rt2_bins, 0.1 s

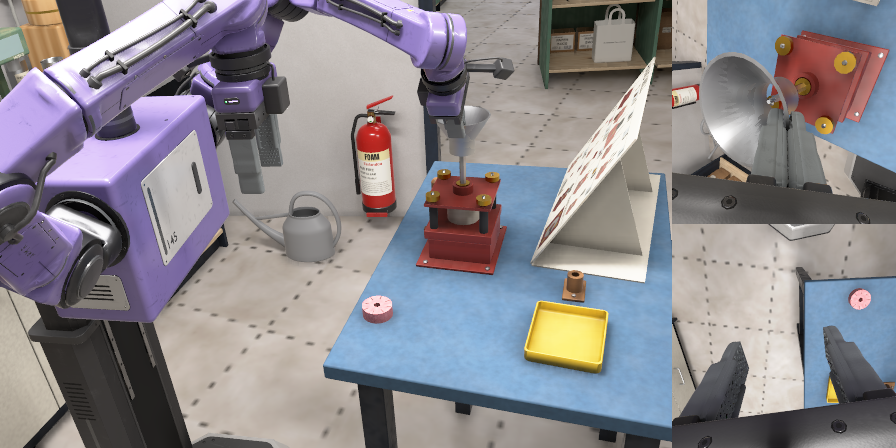R 340 -152 368, 0 0 -100, 0 100 0, 66. L 555 210 268, 8 51 -86, -11 -85 -51, 5. Base. Camera 634 -855 710, -24 83 -50, 97 22 -11

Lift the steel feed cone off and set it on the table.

0 128 128 128 128 128 128 77 128 126 138 128 128 124 255 128 128 128
